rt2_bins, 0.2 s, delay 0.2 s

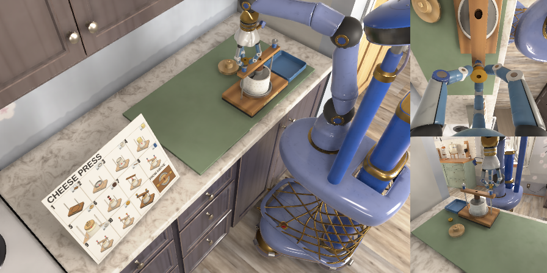R 435 103 267, -1 1 -100, -87 50 1, 25, tips 0 -20 146, 19 10 146, -17 11 146. Base. Camera -229 1039 1231, 43 -45 -78, -74 -68 -1

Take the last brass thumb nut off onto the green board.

0 128 128 129 129 127 161 237 128 128 128 127 128 128 128 128 128 128 128 128
